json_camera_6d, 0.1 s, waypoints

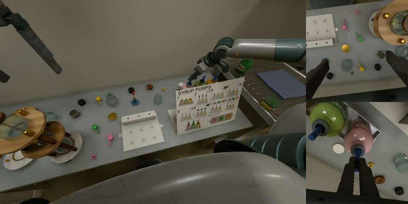R 253 -154 715, -23 32 92, -74 55 -38, 10. L -354 -85 311, 0 57 82, -97 21 -15, 128. Base. Head -15 55. Camera 1488, 0 -57 -82
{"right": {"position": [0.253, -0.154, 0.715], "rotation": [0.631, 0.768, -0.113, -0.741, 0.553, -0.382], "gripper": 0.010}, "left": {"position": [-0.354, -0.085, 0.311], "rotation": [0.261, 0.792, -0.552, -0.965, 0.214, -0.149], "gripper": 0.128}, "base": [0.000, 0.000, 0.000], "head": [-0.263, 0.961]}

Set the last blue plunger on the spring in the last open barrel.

{"right": {"position": [0.253, -0.140, 0.735], "rotation": [0.638, 0.761, -0.117, -0.735, 0.556, -0.388], "gripper": 0.000}, "left": {"position": [-0.354, -0.085, 0.312], "rotation": [0.261, 0.792, -0.552, -0.965, 0.214, -0.149], "gripper": 0.128}, "base": [-0.001, 0.000, 0.000], "head": [-0.278, 0.957]}
